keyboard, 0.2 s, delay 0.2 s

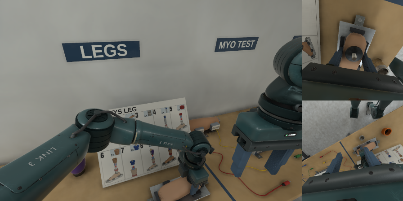R 206 251 185, 0 100 -1, -100 0 -7, 63. L 141 527 324, -1 100 2, 33 2 -94, 53. Base. Camera 569, 0 47 88, 100 0 0

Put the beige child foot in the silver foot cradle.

L> r1 s1 z19
